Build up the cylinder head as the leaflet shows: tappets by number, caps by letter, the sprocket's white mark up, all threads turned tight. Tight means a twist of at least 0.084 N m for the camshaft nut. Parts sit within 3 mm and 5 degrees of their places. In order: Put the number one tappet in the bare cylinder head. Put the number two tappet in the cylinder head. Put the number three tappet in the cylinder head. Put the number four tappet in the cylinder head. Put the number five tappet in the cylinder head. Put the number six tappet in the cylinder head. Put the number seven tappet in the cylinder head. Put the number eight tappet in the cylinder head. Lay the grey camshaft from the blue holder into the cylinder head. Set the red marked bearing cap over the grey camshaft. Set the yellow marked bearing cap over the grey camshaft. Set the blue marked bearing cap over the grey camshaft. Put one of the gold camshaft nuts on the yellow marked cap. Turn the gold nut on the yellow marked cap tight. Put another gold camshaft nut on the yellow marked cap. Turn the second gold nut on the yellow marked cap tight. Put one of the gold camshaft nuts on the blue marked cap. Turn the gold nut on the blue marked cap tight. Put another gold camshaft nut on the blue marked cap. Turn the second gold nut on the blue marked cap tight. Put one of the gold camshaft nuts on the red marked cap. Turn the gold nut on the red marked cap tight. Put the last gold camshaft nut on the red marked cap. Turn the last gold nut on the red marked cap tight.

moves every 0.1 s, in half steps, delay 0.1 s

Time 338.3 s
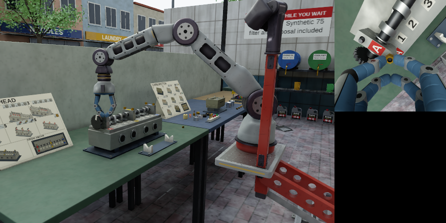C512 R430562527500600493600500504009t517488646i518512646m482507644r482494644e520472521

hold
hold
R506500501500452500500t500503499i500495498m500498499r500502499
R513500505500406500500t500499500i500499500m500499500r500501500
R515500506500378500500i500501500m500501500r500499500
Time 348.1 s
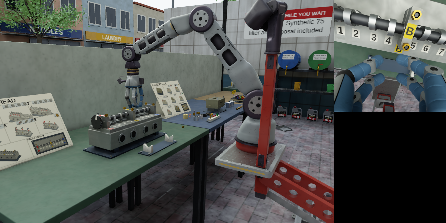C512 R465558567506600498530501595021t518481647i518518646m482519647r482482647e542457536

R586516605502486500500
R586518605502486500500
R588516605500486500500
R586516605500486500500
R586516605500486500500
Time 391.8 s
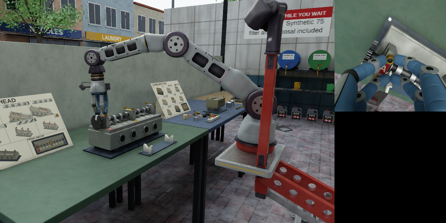C512 R423562539507600500502500600009t518488647i518512646m482506644r482493644e511485524

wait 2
R499500506500454500500t500504498i500495498m500498499r500502499
R497500512500406500500t500499500i500499500m500499500r500501500
R496500517500380500500i500501500m500501500r500499500
R492500515500378500500t500499500
R487500513500378500500t500499500i500501500m500502500r500499500
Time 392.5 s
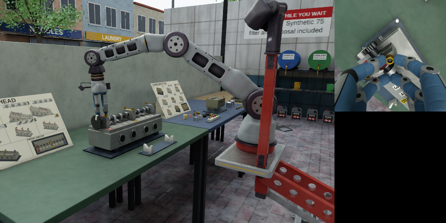C512 R422562541506600504445500583012t518486647i518514647m482507645r482492645e511485524

R485500510500378500500t500499500r500498500
R485500506500378500500t500497500i500504500m500504500r500496500
R484500504500378500500t500496500i500503500
R484500500500380500500t500497500i500502500
R484500498498380500500t500499500
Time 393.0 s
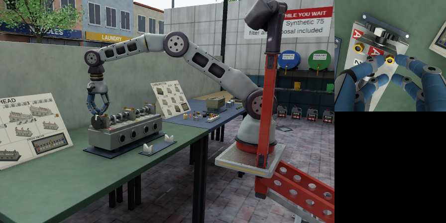C512 R418562543499600507400500493019t518482647i518517647m482510644r482488644e511484524

R485500492498378500500m500503501r500498501
R487500489500378500500m500504501r500497501
R488500485500378500500m500505502r500496502
R490500485500378500500
R494502485500378500500m500503501r500497501
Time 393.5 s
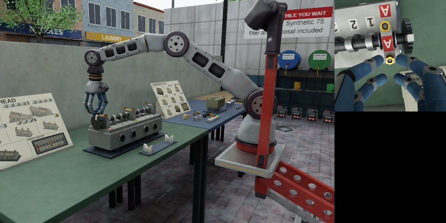C512 R414562541494600503456500410019t518482647i518517647m482515646r482485646e511485524

R499500486500386500500t500503500i500498500m500499501r500501501
R501500490500424500500t500506500i500495500m500496500r500504500
Rt500506500i500495500m500495500r500505500
Rt500506500i500499500m500494500r500506500
Rt500501499m500495500r500505500
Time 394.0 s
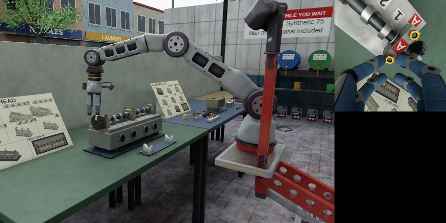C512 R414562538493600499519500402014t518486647i518516648m482513647r482487647e511484524

Rm500495500r500505500
Ri500499499m500494500r500506500
Rt500502499i500496498m500499499r500502499
Rt500509497i500487495m500491495r500509495
Rt500517493i500476489m500480488r500520488
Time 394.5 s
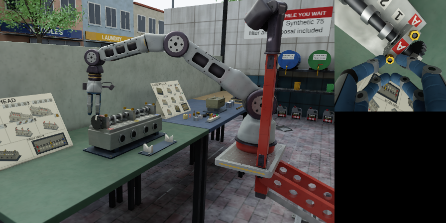C512 R414562538493600499519500402014t518487647i518517647m482507647r482493647e511485524

R500500500t500524488i500465481m500470481r500530481
Rt501521489i500471484m500473483r500527483
R500500500500506500500i500472485m500474484r500526484
R501500506500546500500i500472485
R501500512500588500500t500521488i500471484m500473483r500527483
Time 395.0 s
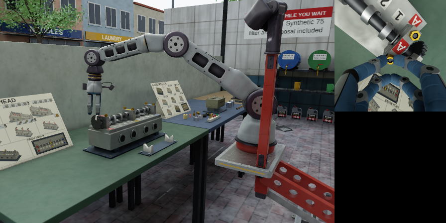C512 R414562538493600499515500401007t519489646i518512645m482505645r482495645e511485524

R504500516500614500500t500524487i500468482m500470481r500530481
R506500515500620500500
R509500513500620500500
R511500511500620500500t500523487
R515500508500620500500
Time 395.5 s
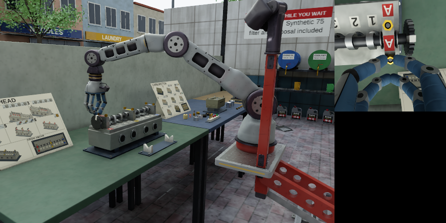C512 R415562542495600505427500431007t519489646i518512645m482505645r482495645e511485524

R515500506500612500500
R510500503500574500500
R504500500500532500500
hold
hold
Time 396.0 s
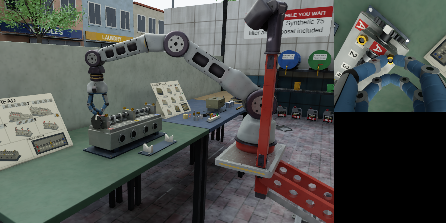C512 R418562543499600507401500488007t518489646i518512645m482505645r482495645e511484524

R504500500500536500500
R508500499500572500500
R512500497500594500500
R512500495500596500500
R511500493500596500500
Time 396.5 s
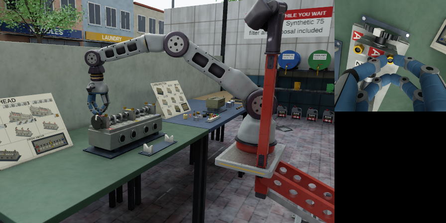C512 R420562543502600506406500535007t518489646i518512645m482505645r482495645e511484524

R509500493502592500500
R507500493502578500500
R503500494500558500500
R502500496500532500500
hold
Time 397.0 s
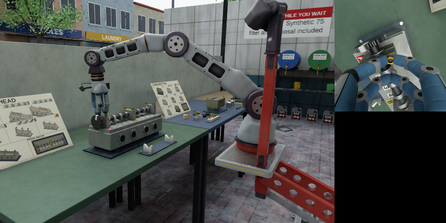C512 R422562541506600504447500585007t517489646i518512646m482505645r482495645e511485524

hold
hold
R500500502500502500500t501512494i500482492m500484491r500516491
Rt500501500i500499500m500499500r500501500
Rt500499500i500501500m500501500r500499500
R500500500
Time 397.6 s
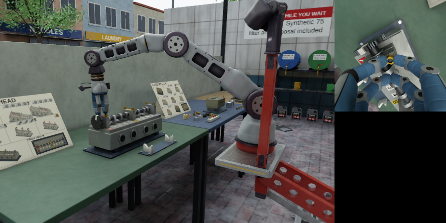C512 R422562541506600504449500586009t517488647i518513646m482506646r482494646e511485524

Rt500500499i500500499m500500499r500500499
Rt500500499i500501499m500500499r500500499
Rt500496500i500505500m500504500r500496500
Rt501493500i500507501m500509501r500490501
Rm500509501r500490501
Rt501498500i500502500m500507501
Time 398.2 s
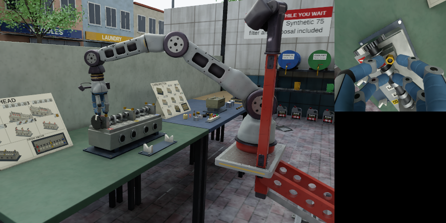C512 R422562541506600504449500586023t518481646i518520646m482514646r482486646e511485524

R500494502t501499500i500502500m500506500r500494500
R502484504500498500500t500496500i500505500m500507500r500493500
R514478515500490502500t500492500i500508500m500510500r500490500
R529482529501482506500t500490500i500510500m500511500r500489500
R550488549503472508500t500490500i500510500m500511500r500489500
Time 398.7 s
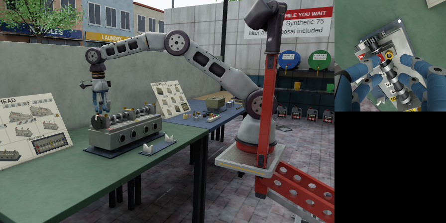C512 R424559544504600504444499583038t518473646i518527646m482525646r482474646e514480525

R563494564503462510500t500494500i500506500
R570500573503456512500
R572510573503456514500
R561520562501464512500
R543530544501474508500
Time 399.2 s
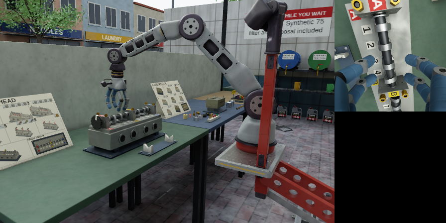C512 R440560561492599506420490559050t518467646i518533646m482533646r482467646e530464531

R523530524500486502500
hold
R500504502500498500500
hold
hold
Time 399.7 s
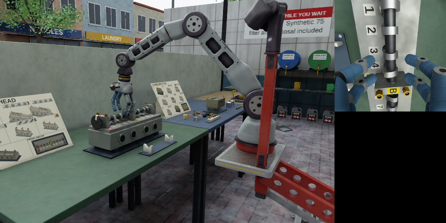C512 R443564564490599506416489553050t518467646i518533646m482533646r482467646e532464533

R496518500
R494534503t500501500i500499500m500499500r500501500
R494540503t500505500i500495500m500495500r500504500
R496530502t500508500i500492500m500492500r500508500
R498518502t500510500i500489500m500489500r500511500
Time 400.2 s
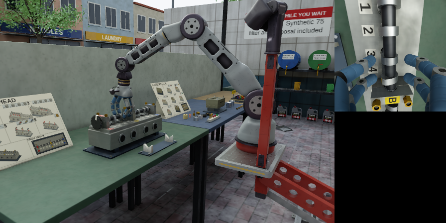C512 R442570564490599506416489554042t518471646i518529646m482529646r482470646e529466534

Rt500511500i500489500m500489500r500511500
R500500500t500503499i500495499m500496499r500504499
Rt500510496i500486495m500486495r500514495
Rt500519492i500474488m500475489r500526489
Rt500524490i500469485m500469485r500532485
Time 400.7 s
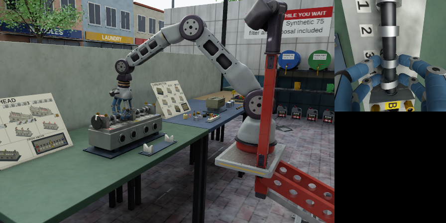C512 R442572564490599506416489554024t518479646i518519645m482520645r482479645e529467534

hold
Rm500471486
hold
R498496500495500492500
R496496502490500485500
R496496502488502479500
R496496502488502479500
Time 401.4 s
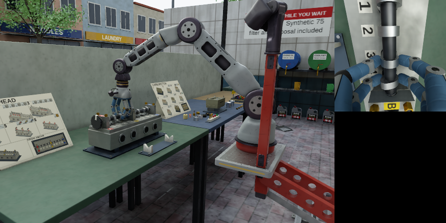C512 R442572564499600501416499554024t518479646i518519645m482519645r482479645e525471536

R496496502488500481500
R496496502491500487500
R498496502495500492500
hold
hold
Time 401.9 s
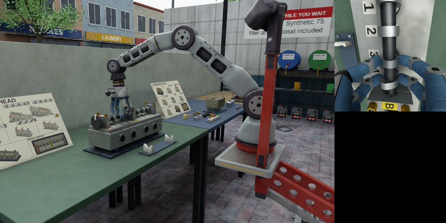C512 R442572564509599494416511554024t518479646i518519645m482519645r482479645e521477538

Rt500517493i500477490m500478491r500524490
Rt500506498i500492498m500492498r500508498
Rt500499500i500500501m500500501r500500501
Ri500501500m500501500r500499500
hold
Rt500500499i500501499m500501499r500500499
Rt500498499i500503499m500503499r500499499
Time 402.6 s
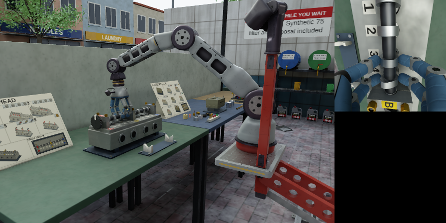C512 R442571564509599494416510554029t518477646i518521646m482521645r482476646e521477538

Rt500493500i500509500m500508500r500494499
Rt500490501i500510501m500510501r500490500
Rt500493501
Ri500505501m500505501r500495501
Rm500503501r500499501
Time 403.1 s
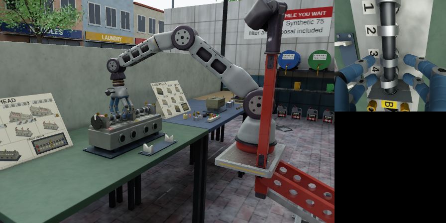C512 R442571565509599494416510554048t518467646i518532647m482532646r482467646e521477538

R500496500
R498478502
R496454502
R496434502
R500424500
R508412497502500502500
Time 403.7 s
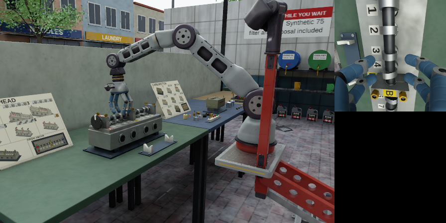C512 R441561565509599494416510554049t518467646i518533647m482533647r482467647e523474538

R515404494502500504500
R529400489505500506500
R539408488505500508500
R544422483507500509500
R541444486507500509500
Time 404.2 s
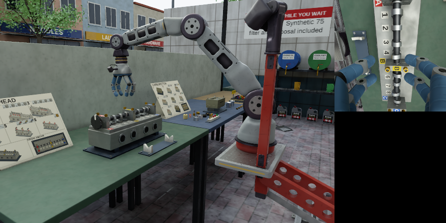C512 R447538563504600497416504554049t518467646i518533647m482533647r482467647e536461532

R527470489505500506500
hold
hold
hold
hold
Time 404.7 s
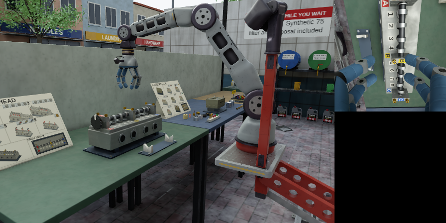C512 R452533561500600500416500554049t518467646i518533647m482533647r482467647e541456530

hold
hold
hold
hold
hold
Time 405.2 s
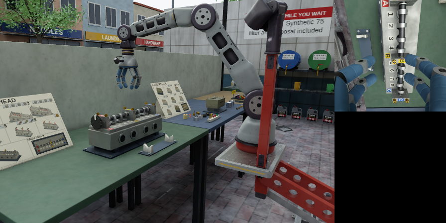C512 R452533561500600500416500554049t518467646i518533647m482533647r482467647e541457530

hold
hold
hold
hold
hold
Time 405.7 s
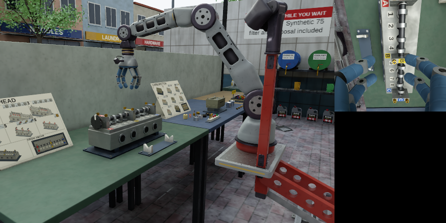C512 R452533561500600500416500554049t518467646i518533647m482533647r482467647e541457530

done
